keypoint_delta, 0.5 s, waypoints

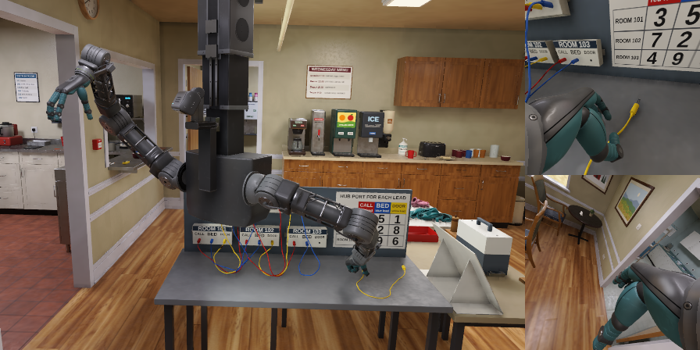R -610 73 1268, 0 100 0, -55 0 -84, 96, tips 15 -12 123, 21 106 124, 4 106 125, -13 107 122. L 474 777 1668, 42 87 26, 53 0 -85, 16, tips 17 -25 106, 17 -68 108, 7 -44 74, -10 -40 66. Base. Camera 812, 0 19 98, 100 -3 0

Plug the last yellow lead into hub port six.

R500500500 L532497540483500540456500527t499500501i499500500m500500500r500499500 B500500500
